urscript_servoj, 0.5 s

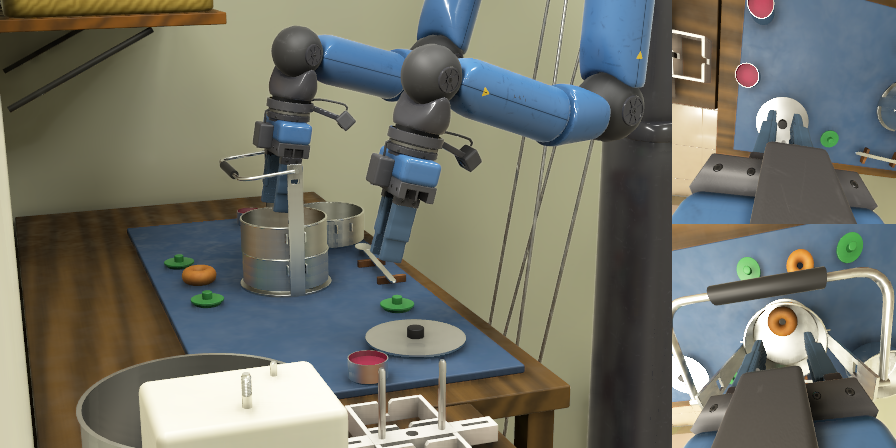R joints -28 16 89 -4 -97 25, 517 -7 144, 16 0 -99, 3 -100 1, 55. L joints 16 -3 112 4 -95 -15, 455 304 145, 26 0 -97, -1 -100 0, 22. Torso joints 843. Base. Camera 905 1519 523, -29 -92 -26, -95 30 -1
servoj([-0.4810, 0.2772, 1.5573, -0.0775, -1.6886, 0.4340]) # right
rq_move(104) # right
servoj([0.2728, -0.0551, 1.9593, 0.0719, -1.6521, -0.2651]) # left
rq_move(195) # left
set_torso([0.843])
set_base([0.000, 0.000, 0.0000])

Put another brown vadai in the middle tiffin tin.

servoj([-0.3519, 0.0513, 1.8476, 0.0080, -1.8433, -0.1041]) # right
servoj([0.2722, -0.0528, 1.9557, 0.0715, -1.6516, -0.2646]) # left
